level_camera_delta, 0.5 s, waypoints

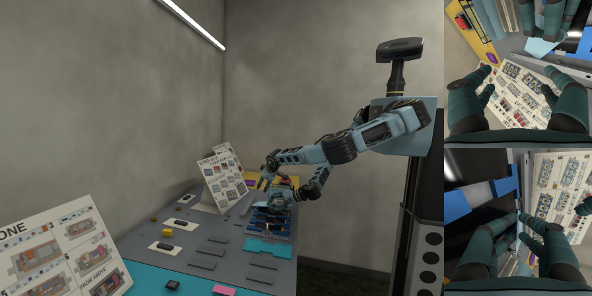R 264 469 1197, -80 47 39, -41 -88 23, 0, tips 19 -8 131, 19 9 131, -19 9 131, -19 -9 131. L 233 349 1209, -5 69 72, -47 62 -63, 83, tips 18 49 131, 19 -49 131, -19 -49 131, -19 49 131. Base. Camera 521, 0 15 99, 100 -2 0

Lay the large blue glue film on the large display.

R505496489500500500499t500510495i500487494m500486494r500513494 L499500500500500500501t500500500i500499500m500500500r500500500 B500500500
